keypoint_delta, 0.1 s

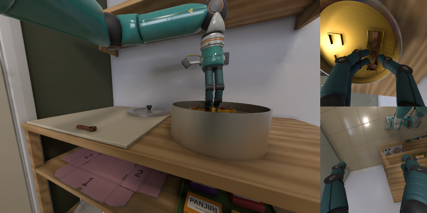R 388 -100 -170, 0 100 0, -82 -1 57, 126, tips 0 -75 146, 12 74 147, -12 74 147. L 152 33 317, 5 100 -2, 27 1 96, 18, tips 0 18 146, 12 -17 147, -12 -17 146. Base. Head 34 9. Camera 121, 0 15 99, 100 0 0

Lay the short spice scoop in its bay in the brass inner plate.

L499490500499500496501500504t500500500i500501500m500500500 B500500500
